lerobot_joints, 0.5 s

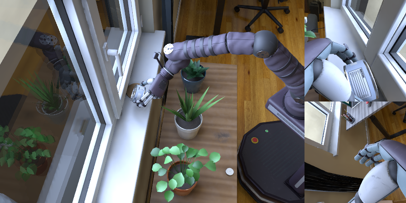R joints 43 -37 60 133 39 12 73, 492 -73 499, 62 73 -28, 60 -68 -43, 114, tips 15 -24 137, 21 109 141, 4 109 141, -13 110 136, -28 111 118. L joints 23 22 -20 81 103 -47 -23, 512 751 322, 52 53 -67, 71 -70 0, 75, tips 15 5 140, 24 -86 141, 6 -86 140, -9 -36 58, -23 -36 52. Torso joints 542. Camera -222 1133 1437, 49 -30 -82, -59 -81 -5
{"right_j1.pos": 42.8, "right_j2.pos": -37.5, "right_j3.pos": 59.6, "right_j4.pos": 132.9, "right_j5.pos": 38.6, "right_j6.pos": 12.4, "right_j7.pos": 72.9, "right_grip.pos": 100, "right_thumb_x.pos": 15.1, "right_thumb_y.pos": -24.4, "right_thumb_z.pos": 137.4, "right_index_x.pos": 21.1, "right_index_y.pos": 109.2, "right_index_z.pos": 140.6, "right_middle_x.pos": 3.9, "right_middle_y.pos": 109.5, "right_middle_z.pos": 140.5, "right_ring_x.pos": -12.6, "right_ring_y.pos": 110.0, "right_ring_z.pos": 135.9, "right_little_x.pos": -28.1, "right_little_y.pos": 111.1, "right_little_z.pos": 118.2, "left_j1.pos": 22.8, "left_j2.pos": 22.5, "left_j3.pos": -19.7, "left_j4.pos": 81.0, "left_j5.pos": 102.8, "left_j6.pos": -47.2, "left_j7.pos": -22.7, "left_grip.pos": 66, "left_thumb_x.pos": 15.2, "left_thumb_y.pos": 4.5, "left_thumb_z.pos": 140.0, "left_index_x.pos": 23.5, "left_index_y.pos": -85.7, "left_index_z.pos": 140.7, "left_middle_x.pos": 6.0, "left_middle_y.pos": -85.9, "left_middle_z.pos": 140.4, "left_ring_x.pos": -9.2, "left_ring_y.pos": -36.3, "left_ring_z.pos": 57.8, "left_little_x.pos": -23.4, "left_little_y.pos": -35.6, "left_little_z.pos": 51.7, "t1.pos": 542.4}

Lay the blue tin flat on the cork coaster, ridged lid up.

{"right_j1.pos": 42.7, "right_j2.pos": -37.6, "right_j3.pos": 59.5, "right_j4.pos": 132.9, "right_j5.pos": 38.6, "right_j6.pos": 12.4, "right_j7.pos": 72.9, "right_grip.pos": 100, "right_thumb_x.pos": 15.1, "right_thumb_y.pos": -24.4, "right_thumb_z.pos": 137.4, "right_index_x.pos": 21.1, "right_index_y.pos": 109.2, "right_index_z.pos": 140.6, "right_middle_x.pos": 3.9, "right_middle_y.pos": 109.5, "right_middle_z.pos": 140.5, "right_ring_x.pos": -12.6, "right_ring_y.pos": 110.0, "right_ring_z.pos": 135.9, "right_little_x.pos": -28.1, "right_little_y.pos": 111.1, "right_little_z.pos": 118.2, "left_j1.pos": 13.8, "left_j2.pos": 28.5, "left_j3.pos": -21.2, "left_j4.pos": 83.8, "left_j5.pos": 86.4, "left_j6.pos": -51.9, "left_j7.pos": 5.4, "left_grip.pos": 52, "left_thumb_x.pos": 16.2, "left_thumb_y.pos": -2.9, "left_thumb_z.pos": 140.8, "left_index_x.pos": 22.8, "left_index_y.pos": -81.6, "left_index_z.pos": 140.4, "left_middle_x.pos": 6.1, "left_middle_y.pos": -82.1, "left_middle_z.pos": 139.7, "left_ring_x.pos": -9.2, "left_ring_y.pos": -36.3, "left_ring_z.pos": 57.7, "left_little_x.pos": -23.2, "left_little_y.pos": -34.9, "left_little_z.pos": 52.3, "t1.pos": 542.6}
